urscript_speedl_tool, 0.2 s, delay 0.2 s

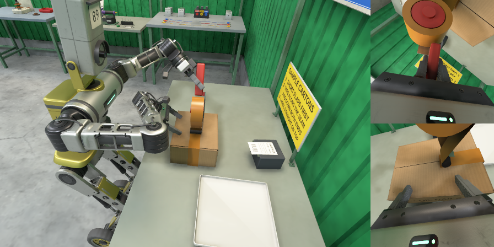R -14 623 759, 78 62 0, 0 0 -100, 108. L 78 434 779, 68 61 -41, 10 47 88, 22. Base. Camera 753, 2 63 77, 100 -2 0

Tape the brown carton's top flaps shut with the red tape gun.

speedl(in_tool([0.003, 0.002, -0.001, 0.00, 0.00, 0.00]), a=5) # right
rq_move(5) # right
speedl(in_tool([-0.039, 0.145, -0.040, 0.19, 0.00, -0.19]), a=5) # left
rq_move(252) # left
set_base([0.000, 0.000, 0.00])
